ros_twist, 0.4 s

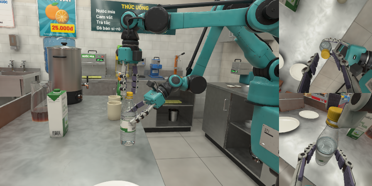R 705 -106 990, 79 32 -53, 37 -93 0, 62. L 713 -102 1109, 1 0 -100, -74 -68 -1, 48. Camera 768 596 1246, -14 -97 -21, -99 13 4

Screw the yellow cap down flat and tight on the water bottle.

right_twist: {linear: {x: 0.000, y: 0.000, z: 0.000}, angular: {x: 0.00, y: 0.00, z: 0.00}}
right_gripper: {position: 0.054}
left_twist: {linear: {x: -0.001, y: 0.000, z: 0.000}, angular: {x: 0.01, y: 0.00, z: 0.00}}
left_gripper: {position: 0.008}
